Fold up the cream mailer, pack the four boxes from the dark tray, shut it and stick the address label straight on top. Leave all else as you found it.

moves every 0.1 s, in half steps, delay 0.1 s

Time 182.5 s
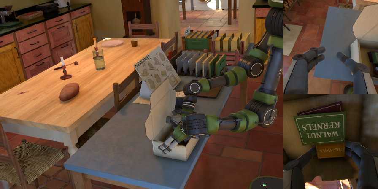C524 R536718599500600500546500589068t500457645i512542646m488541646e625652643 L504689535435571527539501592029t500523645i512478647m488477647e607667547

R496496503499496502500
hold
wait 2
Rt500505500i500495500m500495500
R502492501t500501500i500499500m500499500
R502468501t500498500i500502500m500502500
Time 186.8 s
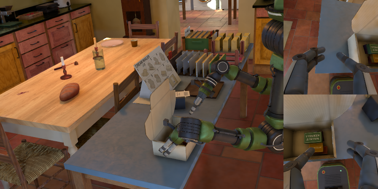C524 R546689609455586523545500589084t500449645i512549646m488550647e657673603 L503689527447576537549493587029t500523645i512478647m488477647e605673503

B499533500
B499523500
B500512500
hold
hold
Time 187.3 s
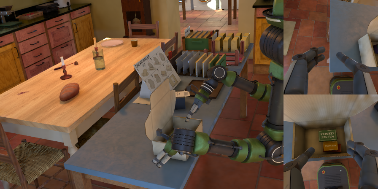C524 R540688597455586523545500589084t500449645i512549646m488550647e653673593 L498689514447576537550493587029t500523645i512478647m488477647e600673493

hold
hold
hold
R492474498506500514500t500506500i500494500m500495500 Lt500505500i500495500m500495500
R486450502515500528500t500513500i500487500m500488500 Lt500511500i500489500m500489500
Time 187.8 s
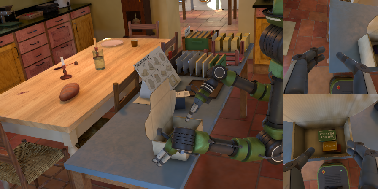C524 R540688598455586523545500589083t500449645i512549646m488550647e654673594 L498689515447576536550493587029t500524645i512478647m488477647e600673493

R478428504521500542500m500488500
R473416504524500549500t500511500i500489500m500488500 Lm500494500
R470412505525500551500t500507500i500494500m500495500 L504498502
R469410504524500553500t500503500i500498500
R469410504526500554500t500506499i500495499m500495499
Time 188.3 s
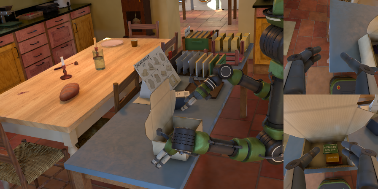C524 R534672599431563535545500589053t500465645i512535646m488536647e659673594 L498689515447576536550493587050t500534645i512467647m488467647e600673493

R467410503526498554500t500516497i500488498m500487498
R469412504526498554500t500504500i500497500m500497500
R466412505526500554500t500495501i500503501m500502501
R460414508526500554500
R449418512525500551500
